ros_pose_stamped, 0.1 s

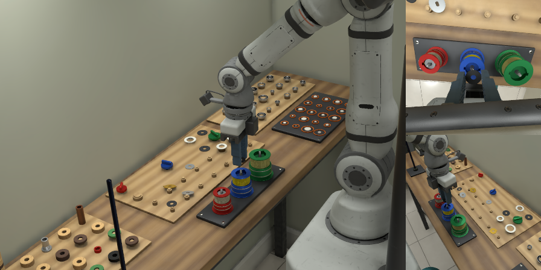R 365 27 111, 1 0 -100, 11 -99 0, 25. Camera -362 1234 994, 49 -71 -50, -84 -53 -7
pose: {position: {x: 0.3655, y: 0.0270, z: 0.1106}, orientation: {x: 0.998, y: 0.055, z: 0.005, w: 0.002}}
gripper: {position: 0.0250}

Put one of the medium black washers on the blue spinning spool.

pose: {position: {x: 0.3626, y: 0.0294, z: 0.1088}, orientation: {x: 0.998, y: 0.055, z: 0.004, w: 0.001}}
gripper: {position: 0.0211}
